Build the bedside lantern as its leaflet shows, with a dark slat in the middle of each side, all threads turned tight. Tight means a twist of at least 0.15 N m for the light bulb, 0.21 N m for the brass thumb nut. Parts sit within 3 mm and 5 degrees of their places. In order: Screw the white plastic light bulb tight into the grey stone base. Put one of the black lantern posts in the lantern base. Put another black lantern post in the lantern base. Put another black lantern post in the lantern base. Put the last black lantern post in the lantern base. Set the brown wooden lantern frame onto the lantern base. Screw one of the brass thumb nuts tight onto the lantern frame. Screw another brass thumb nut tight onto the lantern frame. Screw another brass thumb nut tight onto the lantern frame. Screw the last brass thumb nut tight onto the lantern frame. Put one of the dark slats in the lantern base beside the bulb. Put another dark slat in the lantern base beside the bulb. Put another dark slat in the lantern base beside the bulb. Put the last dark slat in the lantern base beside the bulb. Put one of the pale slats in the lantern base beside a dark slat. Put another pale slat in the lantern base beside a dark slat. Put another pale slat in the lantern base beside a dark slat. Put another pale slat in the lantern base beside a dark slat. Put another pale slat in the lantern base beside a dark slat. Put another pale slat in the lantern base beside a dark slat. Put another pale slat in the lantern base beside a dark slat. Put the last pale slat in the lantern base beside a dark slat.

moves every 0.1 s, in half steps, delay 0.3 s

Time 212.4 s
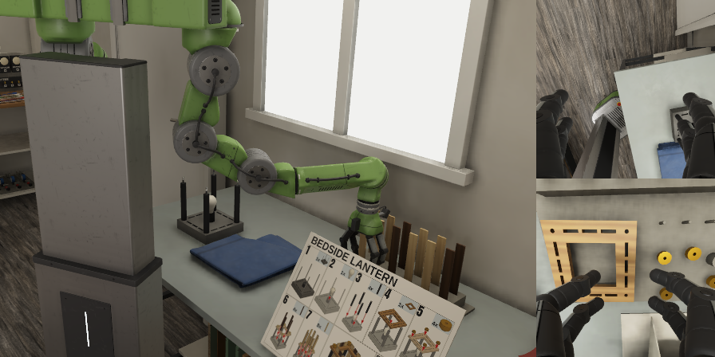C520 R567672576500600500565500424056t519464647i518536646m482536646r482465647e492604561 L353617699501600500587500549126t518574647i518426647m482426647r482574647e366582628

hold
hold
hold
hold
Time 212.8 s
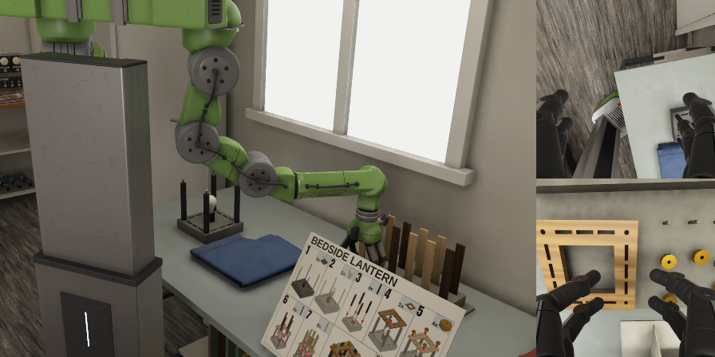C520 R567675576500600500565500424056t519464647i518536646m482536646r482465647e492604560 L354617699500600500587500549126t518574647i518426647m482426647r482574647e366582628

R497500500
hold
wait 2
R497522497500502500500
R497548497
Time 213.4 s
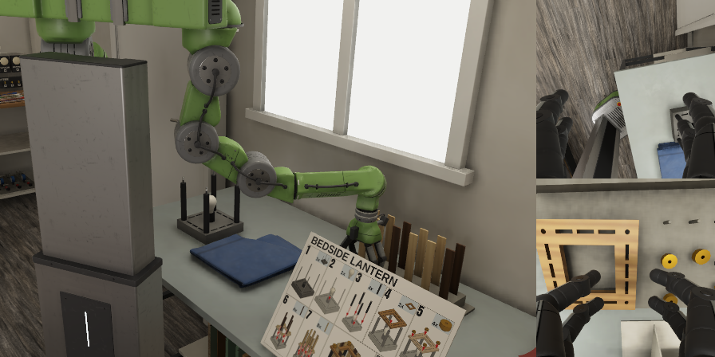C520 R567676576500600500565500424056t519464647i518536646m482536646r482465647e492604560 L354617699500600500587500549126t518574647i518426647m482426647r482574647e366582628

R497562497500504500500
R499564498
R497558497500502500500
R497546497502502499500t500503500i500497500m500497500r500503500
